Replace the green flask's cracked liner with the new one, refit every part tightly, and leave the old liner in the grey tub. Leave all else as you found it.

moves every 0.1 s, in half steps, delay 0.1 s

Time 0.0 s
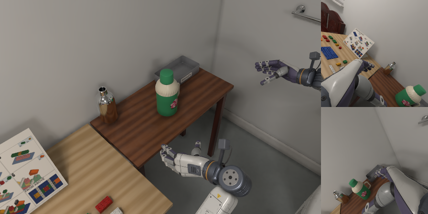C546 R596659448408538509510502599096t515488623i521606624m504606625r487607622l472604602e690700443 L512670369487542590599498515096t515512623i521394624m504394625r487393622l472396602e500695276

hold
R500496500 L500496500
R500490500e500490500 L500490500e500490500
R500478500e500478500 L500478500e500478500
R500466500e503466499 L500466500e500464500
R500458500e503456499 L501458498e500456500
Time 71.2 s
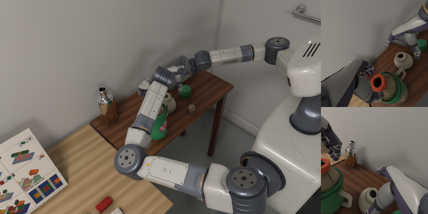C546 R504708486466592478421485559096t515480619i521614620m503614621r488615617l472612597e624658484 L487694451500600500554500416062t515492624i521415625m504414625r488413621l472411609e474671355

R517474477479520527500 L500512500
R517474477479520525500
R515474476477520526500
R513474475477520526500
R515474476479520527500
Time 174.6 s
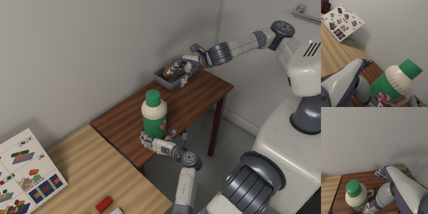C546 R513669457445582483470500595095t515491624i521602626m504602626r487602622l472601604e619639483 L492717422487525596599502513096t516526614i521380615m504379616r488380613l472383593e507722301

hold
hold
hold
hold
hold
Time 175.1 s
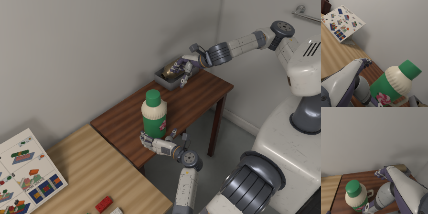C546 R513669457445582482470500595095t515491624i521602626m504602626r487602622l472601604e618639483 L492716422487525596599502513096t516526614i521380615m504379616r488380613l472383593e507722301

hold
hold
hold
hold
hold
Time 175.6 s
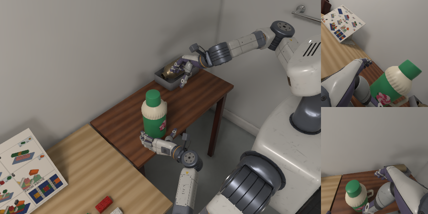C546 R513669457445582482470500595095t515491624i521602626m504602626r487602622l472601604e618639483 L492716422487525596599502513096t516526614i521380615m504379616r488380613l472383593e507722301

done
